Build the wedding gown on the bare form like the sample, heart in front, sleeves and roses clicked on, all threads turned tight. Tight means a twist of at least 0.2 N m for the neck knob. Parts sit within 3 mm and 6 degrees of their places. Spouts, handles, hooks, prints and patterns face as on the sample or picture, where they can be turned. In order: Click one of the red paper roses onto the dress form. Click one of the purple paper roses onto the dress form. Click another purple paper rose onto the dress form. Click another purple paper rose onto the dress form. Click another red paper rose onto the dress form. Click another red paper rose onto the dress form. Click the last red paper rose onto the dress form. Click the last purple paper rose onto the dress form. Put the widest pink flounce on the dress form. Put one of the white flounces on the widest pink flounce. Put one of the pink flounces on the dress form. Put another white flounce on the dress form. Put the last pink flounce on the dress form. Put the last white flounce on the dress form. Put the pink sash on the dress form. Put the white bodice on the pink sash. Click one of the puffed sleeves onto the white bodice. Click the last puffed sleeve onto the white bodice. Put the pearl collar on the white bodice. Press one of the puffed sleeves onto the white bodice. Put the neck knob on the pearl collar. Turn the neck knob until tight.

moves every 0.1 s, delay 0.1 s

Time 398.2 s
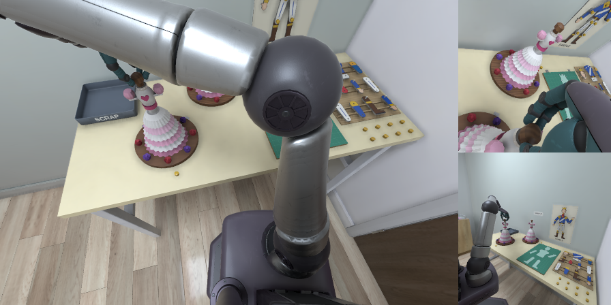C559 R448573340500600500552500586021t515528624i525564625m506564625r490543556l478542551e519536285

R501499498501435500500i500504500
R501499498501431500500t500498500r500499502l500499501
R501499498501433500500r500497503
R501498499501437501500i499501500r500498506l501498505
R501498500501439501500r500499504l501499504e518499495
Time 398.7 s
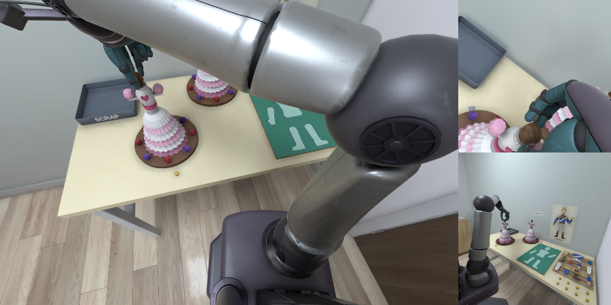C559 R448573340501600499468502595030t515524624i524569625m506569625r490541557l478541551e537530272

R501498501501439502500r500500503
R501498501501437502500r500500502l501499503
R501498501500434502500r500500502e515515558
R501498500500431501500r500500502l501499503
R501498500500429501500r500500502l500500502
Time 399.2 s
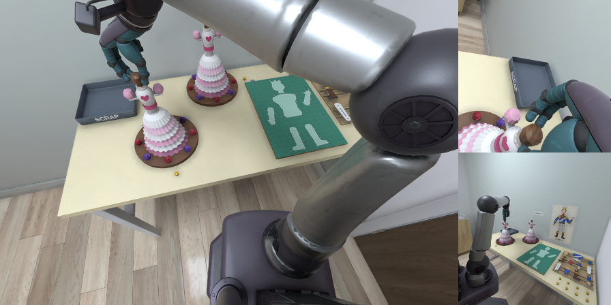C559 R448573340501600500405501533031t515524624i524569625m506569625r490540563l479539557e543531279

R502498500499433501500t500505500i500496500m500495500r500500502
R502499500499441501500r500500502
R502500500499456501500t499505500i500496500m500495500
R501501499499474500500t499499500i500496500m500495500
Ri500496500m500495500
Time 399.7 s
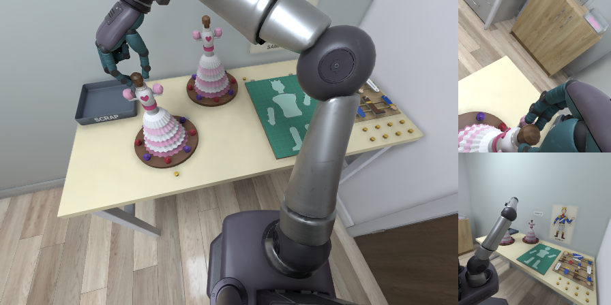C559 R448573340499600501416500446023t516527625i524566625m506564625r490540566l479539559e539545308

Ri500495500m500500499
Ri500495500
R502500500500500500500t500508498i500498499m500496498r500500499
R502499500500501500500t501514497i499496498m500493498r500500497l500501498
R502499500500507500500t501515496i499494497m500492498l501500497
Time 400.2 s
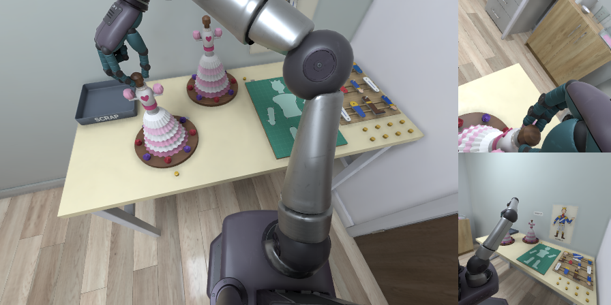C559 R448573340500600500422500438021t515527624i524562626m506562625r490540566l479539559e536548311

R501499499500517500500t501513497r500500497l501501497
R501499498500535500500m500492497r500500497l501501498
R501499498500550500500r500500497l500500498
R502499499500550501500t502514496i498493498m499491497r500500497l500500498
R502499499501540501500t503516495i498492498m499490496r500500497l500500498
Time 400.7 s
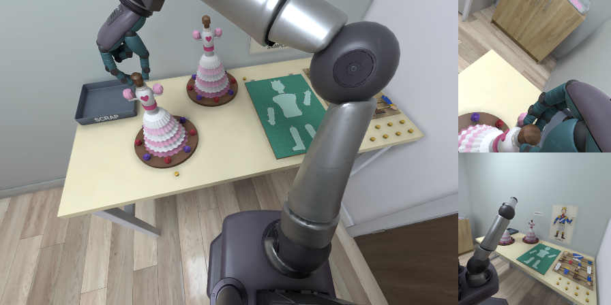C559 R448573340500600500403500475019t514528624i524562625m507562625r490540561l479540555e542541302

R502499499500530501500t504518495m499489496l500501498
R501499499500526500500i499491497r500501498l500501498
R501499499500524500500r500501498l500501498
R501499499500500500500t502517495
hold
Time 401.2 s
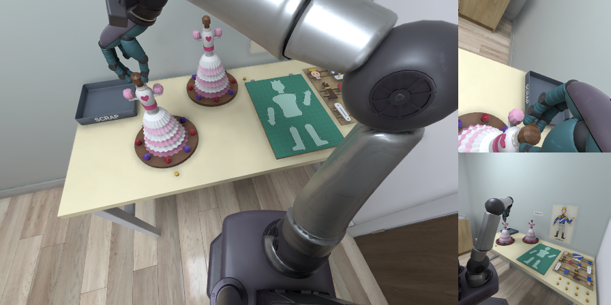C559 R448573340500600500402500518018t515528624i524562625m506561625r490541557l478541552e544533284

Rr499501499l500501499
hold
hold
R501499498500501500500t500518495r500502499
R502499498500508500500
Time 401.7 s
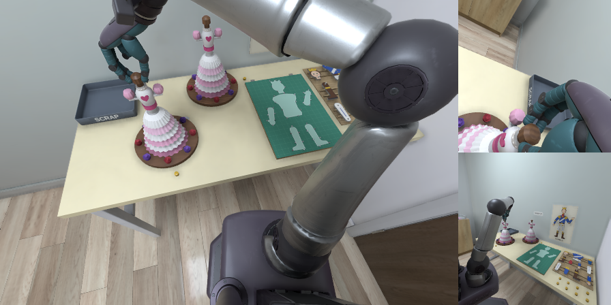C559 R448573340500600500400500509018t516528624i524562625m505561625r490542556l478542551e545534287

R502499498501517500500
R502499498501533500500
R502499498500546500500
R502499498500555500500
R502499498500558500500
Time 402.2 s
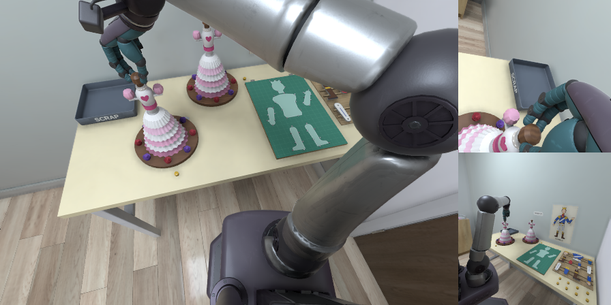C559 R448573340500600500412500547018t515529624i524562625m505562626r490543556l478542550e543530276

R502499498500559500500t501517495m500489495
R501499498501560500500
R501499498501560500500
R501499498501560500500
R501498499501561500500t504516496m500486494
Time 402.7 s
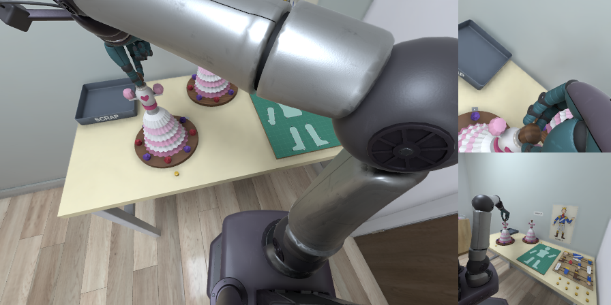C559 R448573340500600499478501598018t511530624i525562625m506563626r490543556l478542550e537530272

R501498499501559499500t507515496
R500499498500492500500t509515496
Rt511516495i497491497m499489495
R500499497
hold
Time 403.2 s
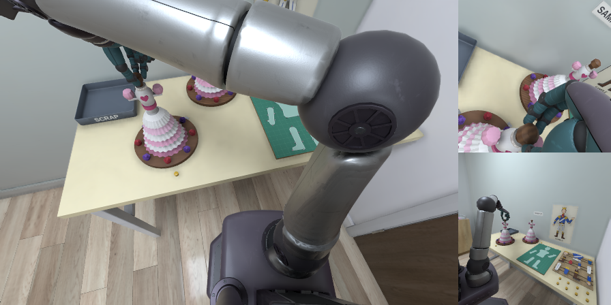C559 R448573340500600499503501600017t513529624i524563625m506559624r490543556l478542550e530531277

Ri498489497m500492496
Rt505513497i499492498m500494497
R498499497t502505499i500497499m500498499
R498498497t500499500i500501500m500501500
Rt500497500i500503500m500503500
Rt500495500i500505500m500505500
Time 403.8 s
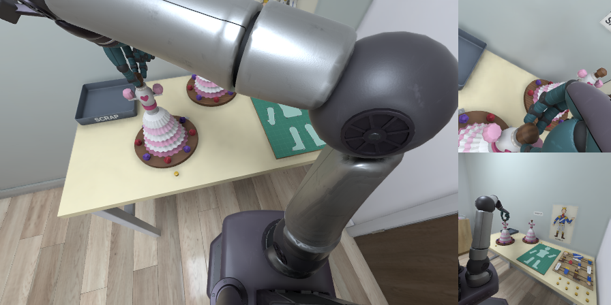C559 R448573340500600499498501600020t513528624i524565625m505560625r490543556l478542550e532531276

Rt501495500i500505500m501508500r500498504l500498504
Rt501498500i500503500m501508500l500499503
Rm501507500r500498507l501498505
Rt501501500m500502500r500500504l501499502
R501499500501496500500m500499500r500500502l500500502
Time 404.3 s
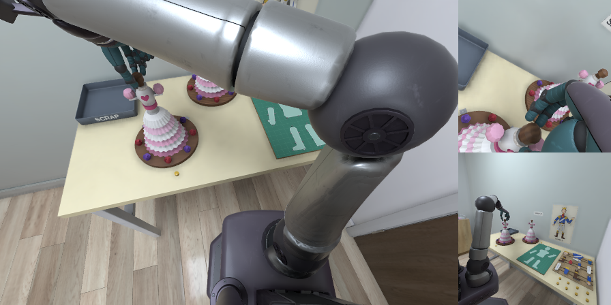C559 R448573340499600499497501600032t514523624i524570625m506571625r490541561l478540555e532531276

R502500501501489500500r500500502l500500502
R502500501501482500500
R502499500501478500500r500500502
R502499500501470500500r500500502l500500502
R501499499500459500500
